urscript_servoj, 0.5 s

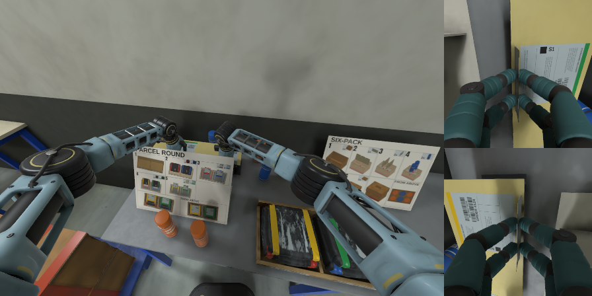R joints 71 3 -79 53 -125 78 60, 616 -23 983, 27 -5 -96, -95 17 -27, 0, tips 19 -6 132, 19 8 132, -19 8 132, -19 -7 131. L joints 81 28 -98 57 -96 61 22, 657 209 983, 27 -5 -96, 95 -17 27, 0, tips 19 5 131, 19 -8 132, -19 -8 132, -19 6 132. Torso joints 825. Base. Head 0 44. Camera 138 1 1529, 72 0 -70, 0 -100 0
servoj([1.2369, 0.0549, -1.3799, 0.9215, -2.1810, 1.3550, 1.0543]) # right
rq_move(255) # right
set_thumb([0.019, -0.006, 0.132]) # right
set_index([0.019, 0.008, 0.132]) # right
set_middle([-0.019, 0.008, 0.132]) # right
set_ring([-0.019, -0.007, 0.131]) # right
servoj([1.4217, 0.4846, -1.7098, 0.9899, -1.6767, 1.0616, 0.3810]) # left
rq_move(255) # left
set_thumb([0.019, 0.005, 0.131]) # left
set_index([0.019, -0.008, 0.132]) # left
set_middle([-0.019, -0.008, 0.132]) # left
set_ring([-0.019, 0.006, 0.132]) # left
set_torso([0.825])
set_base([0.000, 0.000, 0.0000])
set_head([0.0007, 0.7665])

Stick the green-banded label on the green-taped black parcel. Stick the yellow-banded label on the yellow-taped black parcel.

servoj([1.3186, 0.0803, -1.3750, 0.9802, -2.2150, 1.3773, 1.0788]) # right
set_thumb([0.019, 0.008, 0.124]) # right
set_index([0.019, -0.011, 0.121]) # right
set_middle([-0.019, -0.011, 0.121]) # right
set_ring([-0.019, 0.009, 0.122]) # right
servoj([1.4951, 0.5149, -1.6856, 1.0481, -1.7135, 1.0439, 0.4170]) # left
set_thumb([0.019, -0.008, 0.124]) # left
set_index([0.019, 0.011, 0.120]) # left
set_middle([-0.019, 0.011, 0.120]) # left
set_ring([-0.019, -0.013, 0.120]) # left
